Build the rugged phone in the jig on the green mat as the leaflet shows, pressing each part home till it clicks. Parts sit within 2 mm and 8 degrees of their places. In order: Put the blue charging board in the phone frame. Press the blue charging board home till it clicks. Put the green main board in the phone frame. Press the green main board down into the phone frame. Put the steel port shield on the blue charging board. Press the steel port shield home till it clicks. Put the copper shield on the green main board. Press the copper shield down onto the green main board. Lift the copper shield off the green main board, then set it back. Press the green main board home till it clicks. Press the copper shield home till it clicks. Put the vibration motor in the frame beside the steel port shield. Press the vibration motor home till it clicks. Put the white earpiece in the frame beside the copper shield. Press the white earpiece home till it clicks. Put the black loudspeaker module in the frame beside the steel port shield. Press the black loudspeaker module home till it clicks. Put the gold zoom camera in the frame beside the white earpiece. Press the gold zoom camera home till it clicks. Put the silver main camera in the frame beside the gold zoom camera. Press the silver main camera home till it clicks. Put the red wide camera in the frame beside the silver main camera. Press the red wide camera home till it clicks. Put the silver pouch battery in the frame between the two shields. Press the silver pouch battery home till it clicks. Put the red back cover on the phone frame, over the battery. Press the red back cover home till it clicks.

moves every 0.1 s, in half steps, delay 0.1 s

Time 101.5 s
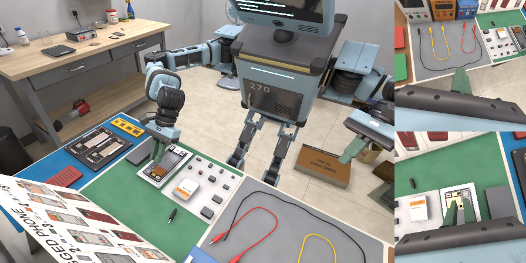C539 R462636375472587459418500557015e456591472 L592602343444577468450500587000e693588370

R478520496
R489514498
hold
hold
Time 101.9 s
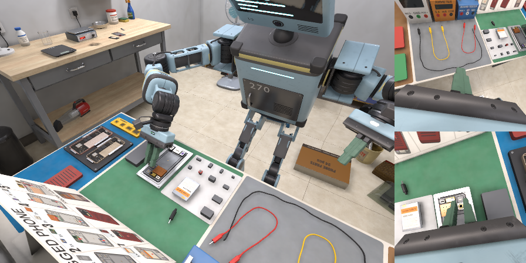C539 R458639375471587459418500558015e456592472 L592602343444577468450500587000e693588370

hold
R494502492
R490504485
R488506484
R491510484
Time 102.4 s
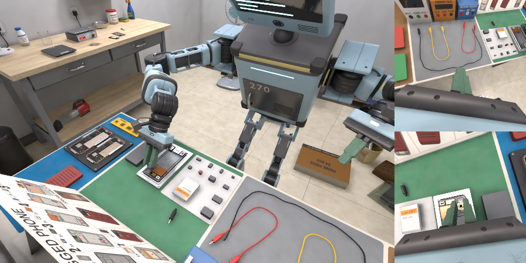C539 R457640373471587460418500558015e456592471 L592602343444577468450500587000e693588370

R496514491498500501500
R498514497
hold
R498502501500500500510
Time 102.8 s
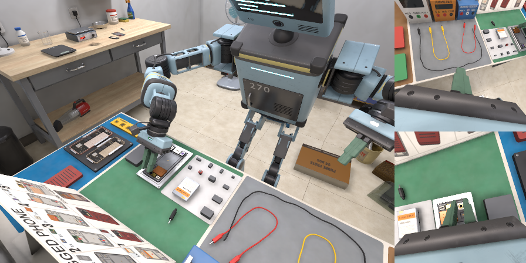C539 R456642371471586459418500558015e457594470 L592602343444577468450500587000e693588370

R500500500500500500505
hold
R502494499
R500490500
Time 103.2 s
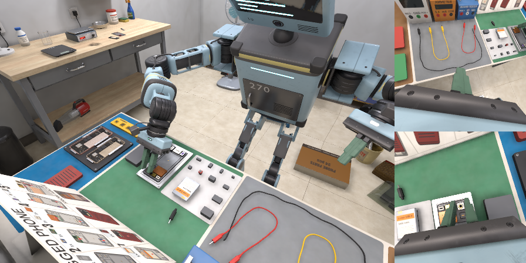C539 R456642371471586459418500558020e457594470 L592602343444577468450500587000e693588370

R500490500
R499496498
hold
hold
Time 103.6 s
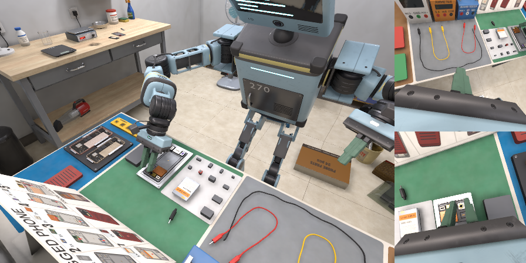C539 R456641371471586459418500558020e457593470 L592602343444577468450500587000e693588370

R500500500500500500480
hold
hold
hold
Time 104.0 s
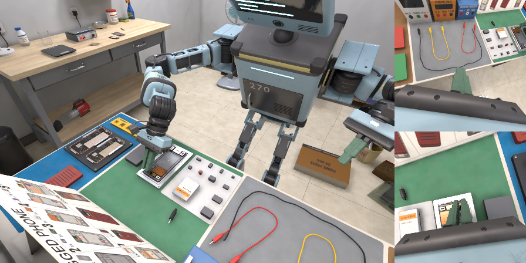C539 R456641371471586459418500558000e457593470 L592602343444577468450500587000e693588370

hold
R500506500
R498514501
R498520501
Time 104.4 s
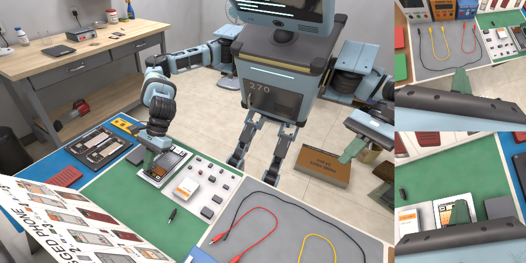C539 R456642371471586459418500558000e457594470 L592602343444577468450500587000e693588370

R498522501
R498530501e502506499
R498534501e502506499
R498536501
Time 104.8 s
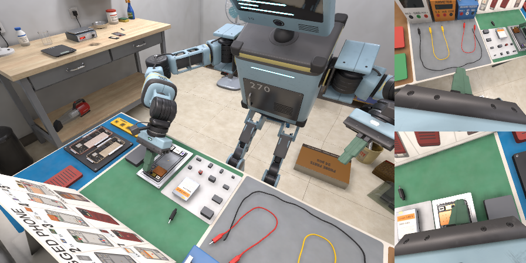C539 R456642371470585457418500558000e457593470 L592602344444576468450500587000e693588370

hold
hold
R498524501
R498510501
R500488500
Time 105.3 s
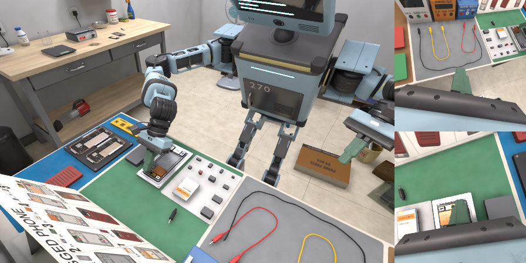C539 R456642371471586458418500558000e457593470 L592602343444577468450500587000e693588370

R504468499
R520456500
R543466501
R568482498
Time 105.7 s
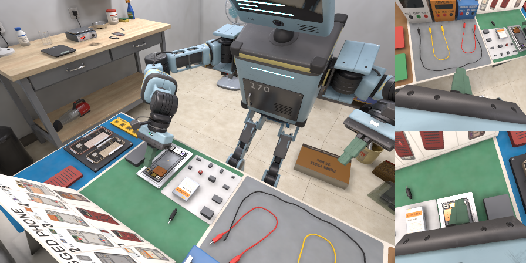C539 R460635371471586459418500558000e457590469 L592602343444577468450500587000e693588370

R589496498502500499520
R604502497e517496466
R608502499500500500500e521494460
R603500500
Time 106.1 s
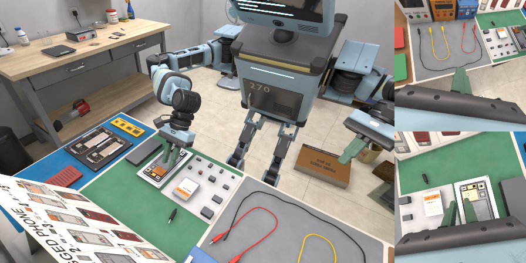C539 R481635371471586459418500558020e461590462 L592602343444577468450500587000e693588370

R596504500
R580516499
R560526499
R539530499
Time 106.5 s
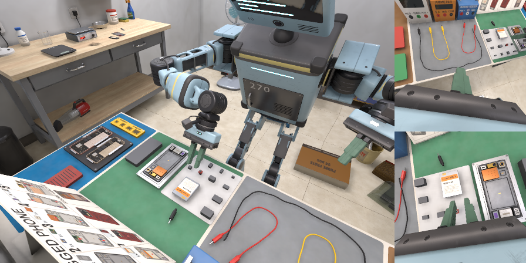C539 R498637371471586459418500558020e466591454 L592602343444577468450500587000e693588370

R522526499
R510516500
hold
hold
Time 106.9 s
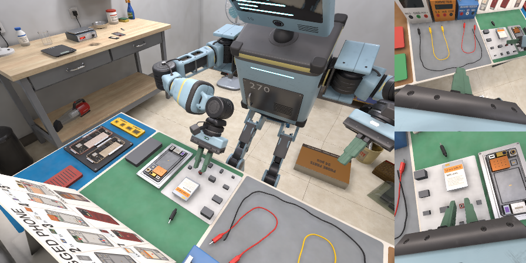C539 R501641371471586459418500558020e467594453 L592602343444577468450500587000e693588370

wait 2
R500506500
R500514500
R500518500
R500514500
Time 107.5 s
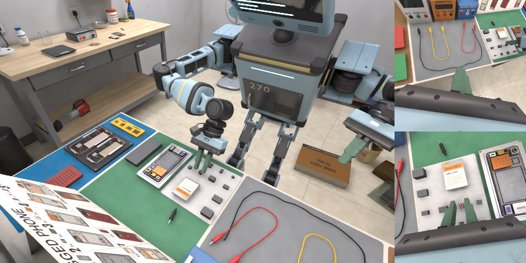C539 R501643371471587459418500558020e467595453 L592602343444577468450500587000e693588370

R500508500
hold
hold
R500500500500500500489
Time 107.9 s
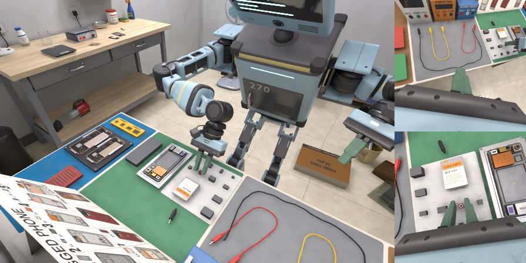C539 R501644371471586459418500558020e467595453 L592602343444577468450500587000e693588370

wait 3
R500500500500500500497
hold
hold
R500488500
R497474500
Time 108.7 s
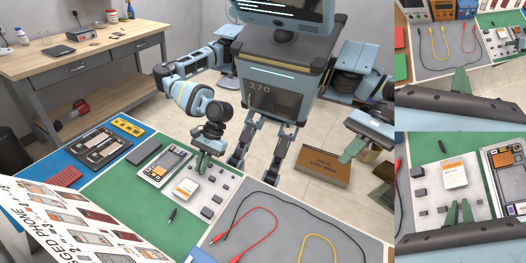C539 R501644371471587459418500558011e467595453 L592602343444577468450500587000e693588370

R493460500
R485458503
R464468508e480476524
R443482513
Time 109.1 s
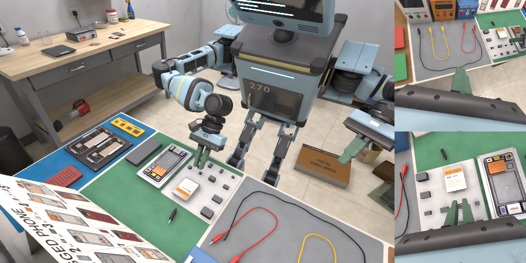C539 R499636371471586459418500558011e465591455 L592602343444577468450500587000e693588370

R418494519
R403498523
R396500523
R400502522
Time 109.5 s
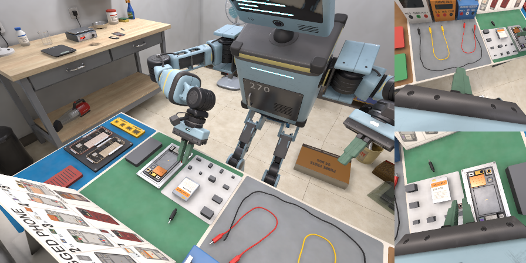C539 R481635376471587459418500558011e458590467 L592602343444577468450500587000e693588370

R415508519
R433514516e486500535
R455518510
R472518505
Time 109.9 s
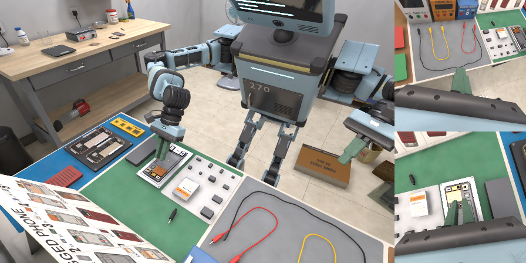C539 R464637379471587459418500558011e454591475 L592602343444577468450500587000e693588370

R488514504
hold
R502500499
hold
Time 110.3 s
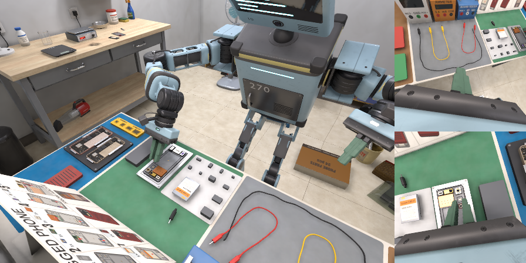C539 R462639380471587459418500557011e454591476 L592602343444577468450500587000e693588370

R499500498
R495502493
R492504486
R490508483
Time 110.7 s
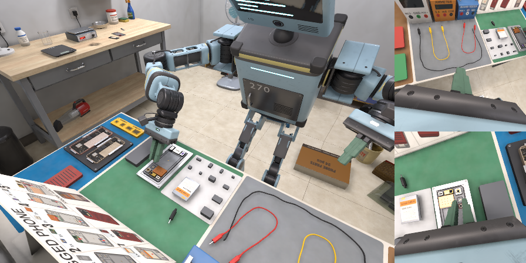C539 R461639379471587459418500558011e455592475 L592602343444577468450500587000e693588370

R490510485
R494512492
R498512497
R500508500
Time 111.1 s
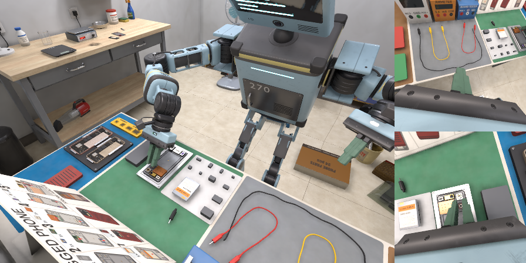C539 R459642376471587459418500558011e455593473 L592602343444577468450500587000e693588370

R500504500500500500505
hold
hold
hold
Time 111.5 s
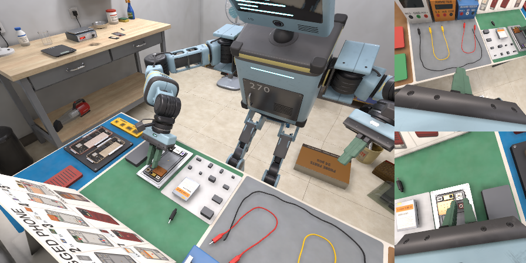C539 R459642376471587459418500558016e455593473 L592602343444577468450500587000e693588370

R500498500
R500494500
R500490500
R500492500
R499496498
